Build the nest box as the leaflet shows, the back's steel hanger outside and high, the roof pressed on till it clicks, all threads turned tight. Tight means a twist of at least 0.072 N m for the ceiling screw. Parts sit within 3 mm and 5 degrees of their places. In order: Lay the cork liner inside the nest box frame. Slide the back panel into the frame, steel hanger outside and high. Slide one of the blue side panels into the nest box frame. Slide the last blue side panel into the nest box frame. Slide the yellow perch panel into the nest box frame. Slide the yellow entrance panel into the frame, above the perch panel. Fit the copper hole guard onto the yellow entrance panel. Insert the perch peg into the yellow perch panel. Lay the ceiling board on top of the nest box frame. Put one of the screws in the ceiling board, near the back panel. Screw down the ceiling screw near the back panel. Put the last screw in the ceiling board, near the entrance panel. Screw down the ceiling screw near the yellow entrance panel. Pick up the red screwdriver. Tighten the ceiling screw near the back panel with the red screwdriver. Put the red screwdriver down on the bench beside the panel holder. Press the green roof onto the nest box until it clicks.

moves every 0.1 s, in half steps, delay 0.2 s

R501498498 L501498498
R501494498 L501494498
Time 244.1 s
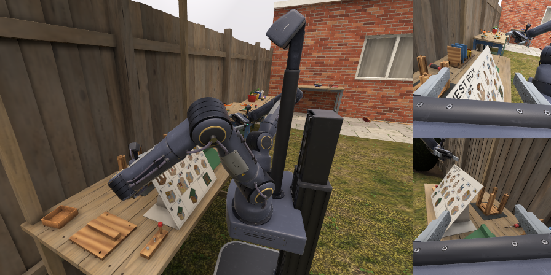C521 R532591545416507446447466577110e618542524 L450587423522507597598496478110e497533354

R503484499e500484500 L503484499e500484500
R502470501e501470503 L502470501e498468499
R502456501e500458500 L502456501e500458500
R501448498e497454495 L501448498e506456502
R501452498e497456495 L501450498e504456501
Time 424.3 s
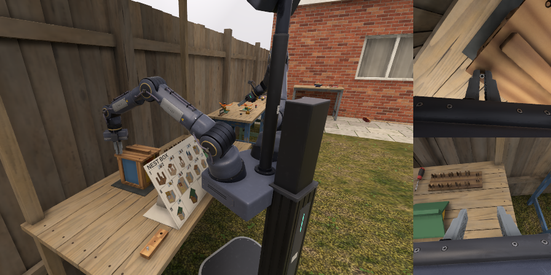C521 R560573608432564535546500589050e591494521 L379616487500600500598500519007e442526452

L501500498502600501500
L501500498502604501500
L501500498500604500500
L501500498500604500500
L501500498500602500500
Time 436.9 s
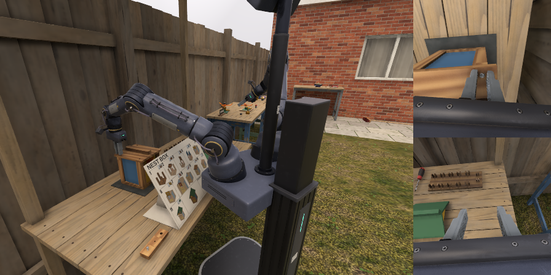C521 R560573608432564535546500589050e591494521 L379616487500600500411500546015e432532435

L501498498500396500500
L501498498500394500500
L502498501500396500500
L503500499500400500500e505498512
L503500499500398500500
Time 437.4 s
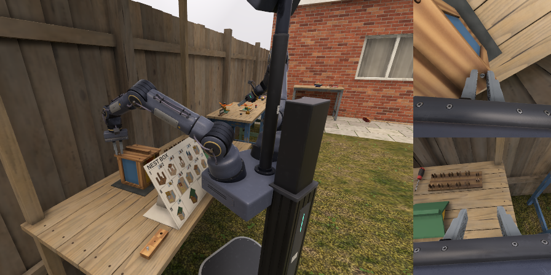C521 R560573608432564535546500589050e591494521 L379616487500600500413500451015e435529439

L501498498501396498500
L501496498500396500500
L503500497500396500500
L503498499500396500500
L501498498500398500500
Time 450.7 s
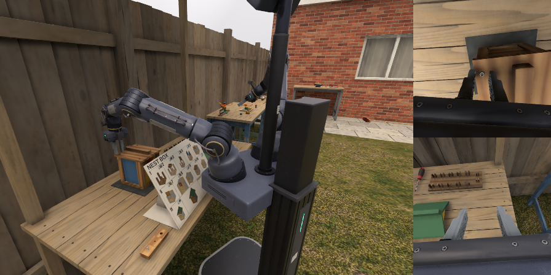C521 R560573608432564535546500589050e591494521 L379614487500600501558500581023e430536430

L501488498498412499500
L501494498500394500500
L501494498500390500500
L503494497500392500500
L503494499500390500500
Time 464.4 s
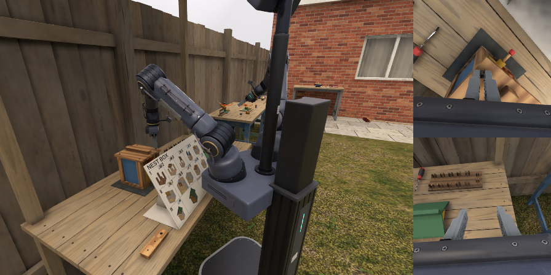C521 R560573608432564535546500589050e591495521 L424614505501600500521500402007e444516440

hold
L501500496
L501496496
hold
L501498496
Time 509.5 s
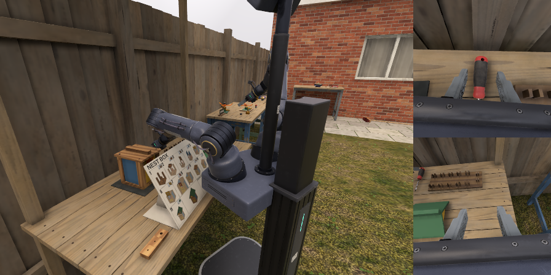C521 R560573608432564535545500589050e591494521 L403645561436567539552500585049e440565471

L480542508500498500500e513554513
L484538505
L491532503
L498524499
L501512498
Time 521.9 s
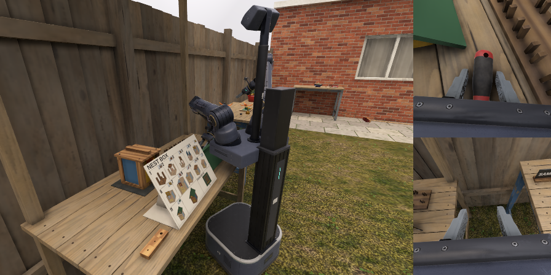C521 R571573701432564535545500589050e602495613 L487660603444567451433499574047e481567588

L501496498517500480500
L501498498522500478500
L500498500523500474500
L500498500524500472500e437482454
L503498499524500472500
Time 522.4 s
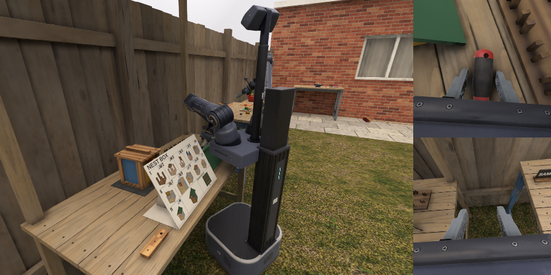C521 R571573700432564535545500589050e602495613 L487660603456581462433498574047e473562583

L503500499524500472500
L502500501523500474500
L500500500523498474500
L500500500524500472500
L503498499524500472500
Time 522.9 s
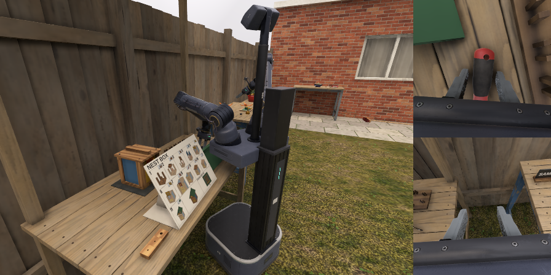C521 R571573700432564535545500589050e602495613 L488660603479596482433499574047e458557570

L503498499523500474500
L503498499523500474500e455516433
L503500499524500472500
L500500500524500472500
L502500501523500474500
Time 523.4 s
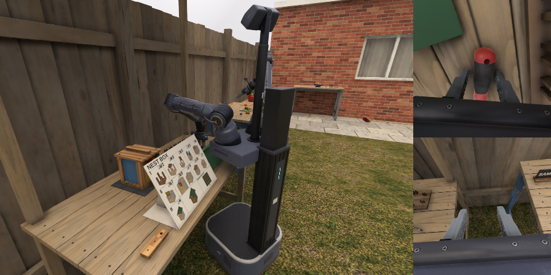C521 R571573700432564535545500589050e602495613 L488660604505600505432500574047e445557553

L502500501523500474500
L503500499524500472500
L503500499524500472500
L503500499523500474500
L502500501522500478500e490558434
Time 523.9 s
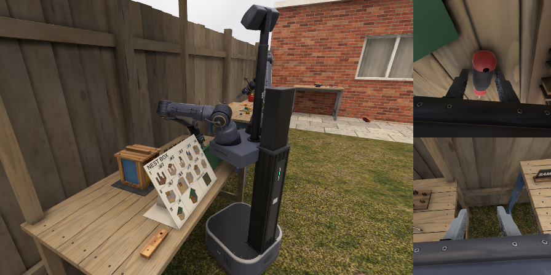C521 R571573700432564535545500589050e602495613 L488660604530592527432501574047e436564533

L502502501516500482500
L501500498511500487500
L501498498506500494500
hold
hold
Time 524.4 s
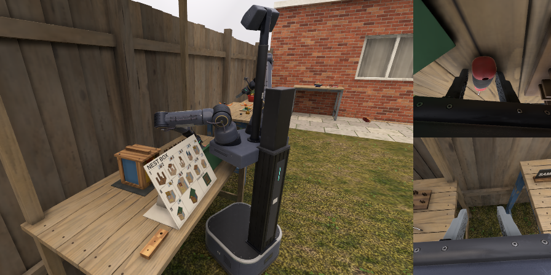C521 R571573700432564535545500589050e602495613 L489660604545580540432501574047e434578517

L500500500500500500460
L501500498500500500460
L501498498500498500460
L501498498500498500460
hold
hold
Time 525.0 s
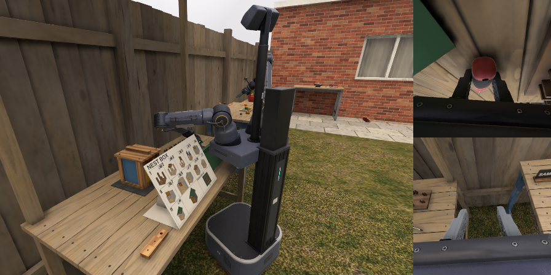C521 R571573700432564535545500589050e602495613 L489660604544580541432500573033e434578517

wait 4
L503476499
L499450496e497472489
L486436479494498506500e495440482
L472432457487494513500e500412475
L457432438481492519500
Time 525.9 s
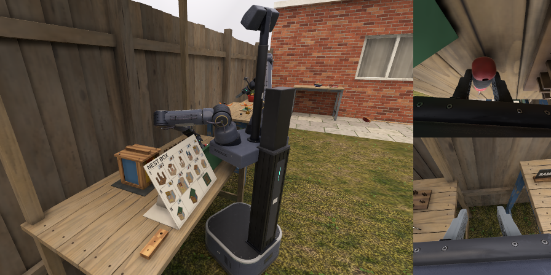C521 R571573700432564535545500589050e602495613 L489655604544580541432500573033e434574516

L450440423475490524500
L446442419475488524500
L445440417474488523500e533398458
L443440416474488523500e540408461
L443440416471488524500e545410464
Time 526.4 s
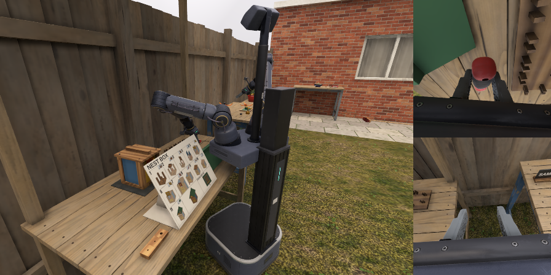C521 R571573700432564535545500589050e602495613 L477638587525593528426500567033e438545507

L444440414470488522500
L444438414470488522500
L444438414470488522500
L444434414470488522500e561436476
L444434412468486519500
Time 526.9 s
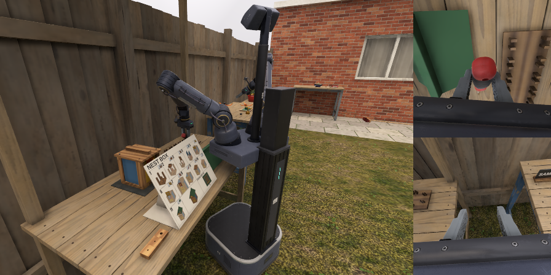C521 R571573700432564535545500589050e602495613 L461622564502600503418500558033e451520497

L446436415469488517500
L444434412468488519500
L446436415468488519500
L446432413467486517500
L448432414468486515500e529480495
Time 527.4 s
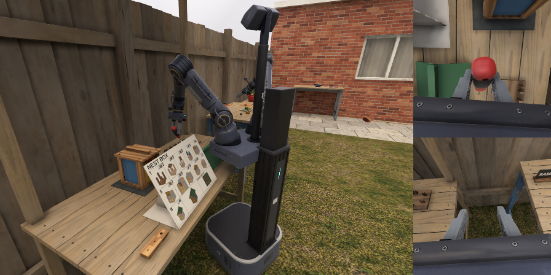C521 R571573700432564535545500589050e602495613 L446604541486595474412500548033e468504492

L448434414466488514500e520488496
L448432414465488516500e517490499
L450432416466488514500
L455440424469490511500
L465452440476492509500
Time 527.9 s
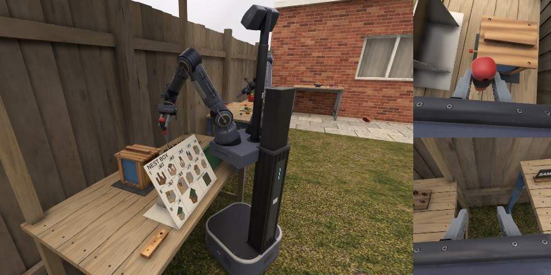C521 R571573700432564535545500589050e602495613 L432585517478579443407500536033e478498492

L476464458483494507500
L488480477491498503500
hold
hold
hold
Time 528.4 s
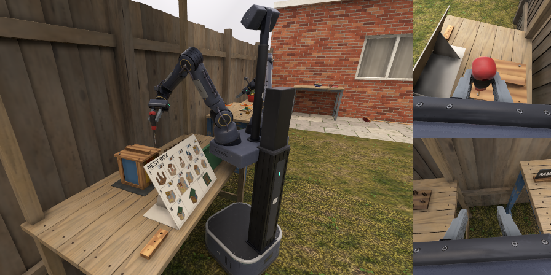C521 R571573700432564535545500589050e602495613 L424574503477565428405500530033e479497492

hold
hold
L503500499
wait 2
L503506499
L503514499501500503500
L503514499
L503510499
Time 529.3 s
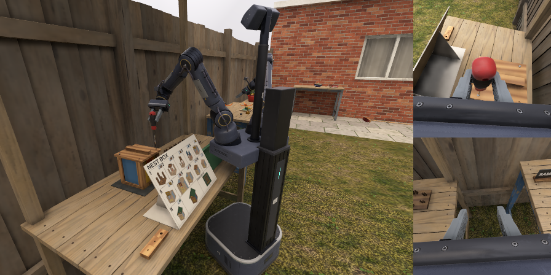C521 R571573700432564535545500589050e602495613 L424575503477565427405500530033e478498492

L501510498
L501510498
hold
hold
hold
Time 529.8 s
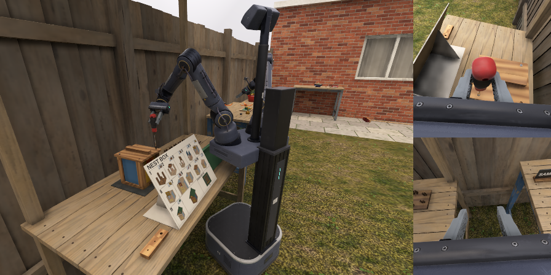C521 R571573700432564535545500589050e602495613 L424578503477564427405500530033e476499492

hold
L499506497503508499500
L499506497503518499500
L501506498504528501500
L501506498502534501500
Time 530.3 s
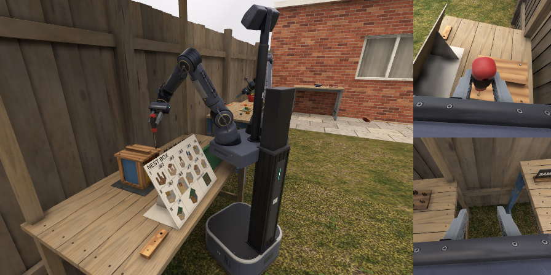C521 R571573700432564535545500589050e602495613 L424578503474564428406500534033e477499492

L498506499503538499500
L498506499503538499500
L498506499503538499500
L498506499503538499500
L498504499503538499500
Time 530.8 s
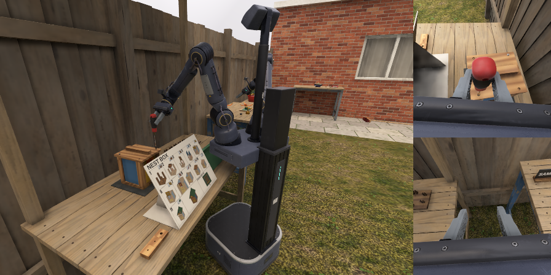C521 R571573700432564535545500589050e602495613 L424578503452564440422500562033e491492493

L500504500503538499500
L500504500503538499500e568486531
L499504502501534498500
L499504502501528498500
L500504500503520497500
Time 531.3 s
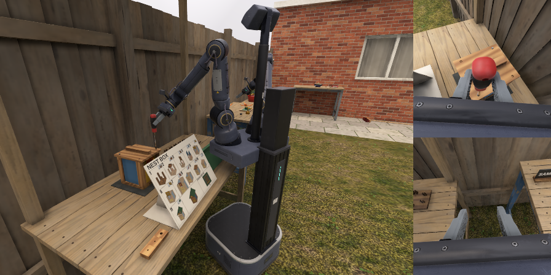C521 R571573700432564535545500589050e602495613 L423578503434564460448499585033e510486499

L500504500503512497500
hold
L502504501
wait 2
L502504501503510499500
L502504501503520499500
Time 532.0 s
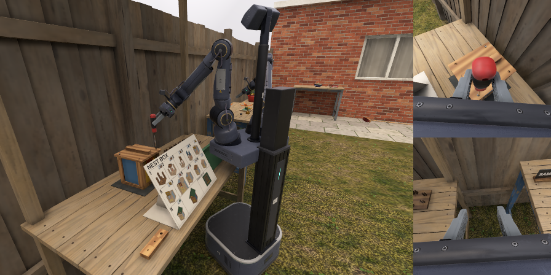C521 R571573700432564535545500589050e602495613 L423578504430564468458500591033e516485502

L500504500503530499500
L499504502501536498500
L499502502501536498500
L499504502501536496500
L502504501501530496500
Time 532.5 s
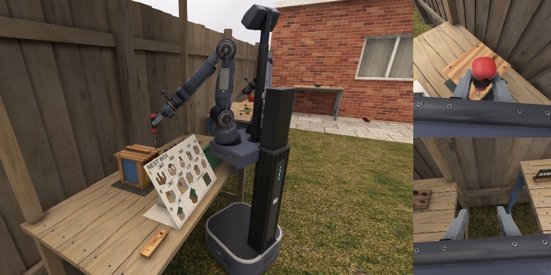C521 R571573700432564535545500589050e602495613 L423578504425564482476500597033e521485504

L502504501501522498500
L502504501501514498500
L503504499
hold
hold
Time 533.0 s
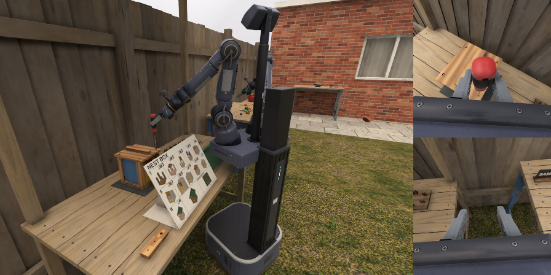C521 R571573700432564535545500589050e602495613 L423578504423564499498500600033e524486497

L501504498501496496500
L501502498501490496500
L503492499501490498500
L503478499501494498500
L503464497
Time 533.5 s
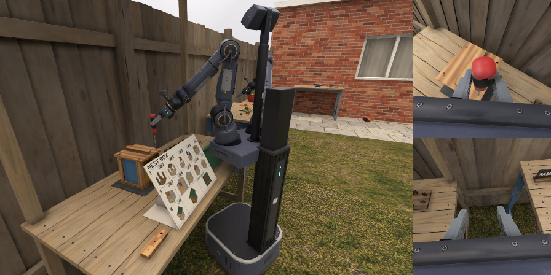C521 R571573700432564535545500589050e602495613 L423578504424565496495500600033e524486500

L501452498
L499436497e531520626
L499418496e530530615
L502406494e524534600
L501400496e514530578
